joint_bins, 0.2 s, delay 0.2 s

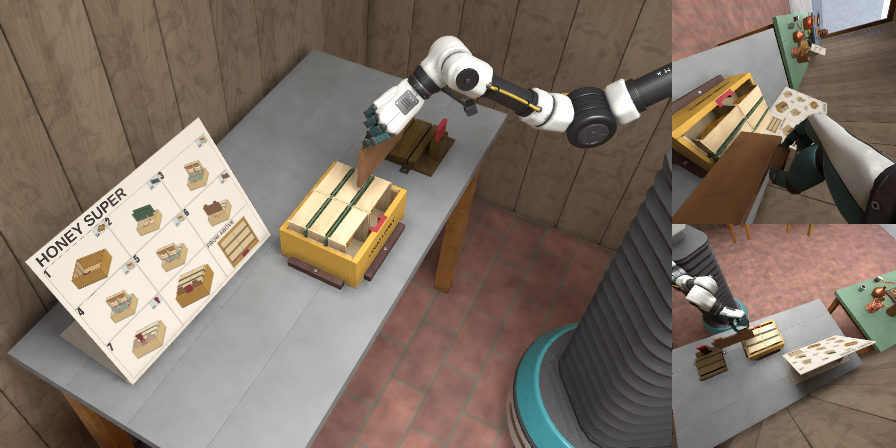R joints 45 8 76 20 -71 -68, 695 -287 248, 49 -37 -79, 59 80 -1, 20, tips 16 22 125, 15 70 125, 7 45 63, -10 43 56, -22 42 50. Torso joints 402. Base. Camera 898 726 1163, -8 -65 -76, -99 12 0

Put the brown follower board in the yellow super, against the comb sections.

135 109 112 108 138 134 14 128 128 128 128 128 128 128 128 128 128 128 128 128 128 128 128 128 128 128
